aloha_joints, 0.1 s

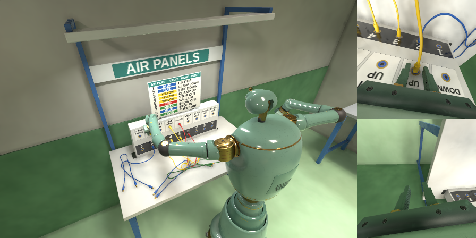R joints 83 116 -86 124 112 -65 10, 326 -496 208, 41 12 -91, -26 97 1, 31. L joints 84 58 -71 68 100 -79 31, 634 479 224, 47 -1 -88, 1 100 0, 31. Torso joints 339. Base. Camera -469 731 1079, 76 -34 -55, -43 -90 -4
[1.472, 1.018, -1.243, 1.185, 1.741, -1.383, 0.537, 0.29, 1.450, 2.020, -1.497, 2.170, 1.951, -1.126, 0.171, 0.28, 0.339, 0.000, 0.000, 0.000]

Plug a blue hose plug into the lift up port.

[1.481, 1.037, -1.241, 1.215, 1.749, -1.402, 0.556, 0.29, 1.451, 2.023, -1.497, 2.172, 1.952, -1.125, 0.170, 0.28, 0.339, 0.000, 0.000, 0.000]
